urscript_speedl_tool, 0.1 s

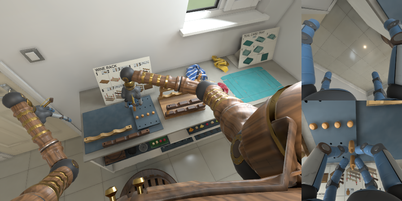R -122 817 521, 0 100 -1, -87 1 50, 31, tips 0 -25 178, 25 0 179, 0 25 179, -25 0 179. L -638 818 356, 0 100 0, 95 0 30, 195, tips 0 110 179, 110 0 179, 0 -110 179, -110 0 179. Base. Head -18 56. Camera 942, 0 83 55, 100 0 0

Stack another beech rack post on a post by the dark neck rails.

speedl(in_tool([-0.002, -0.005, 0.142, 0.00, 0.00, 0.00]), a=5) # right
rq_move(215) # right
set_thumb([0.000, 0.000, 0.000]) # right
set_index([0.000, 0.000, 0.000]) # right
set_middle([0.000, 0.000, 0.000]) # right
set_ring([0.000, 0.000, 0.000]) # right
speedl(in_tool([0.000, 0.000, 0.000, 0.00, 0.00, 0.00]), a=5) # left
rq_move(0) # left
set_thumb([0.000, 0.000, 0.000]) # left
set_index([0.000, 0.000, 0.000]) # left
set_middle([0.000, 0.000, 0.000]) # left
set_ring([0.000, 0.000, 0.000]) # left
set_base([0.000, 0.000, 0.00])
set_head([0.00, 0.00])
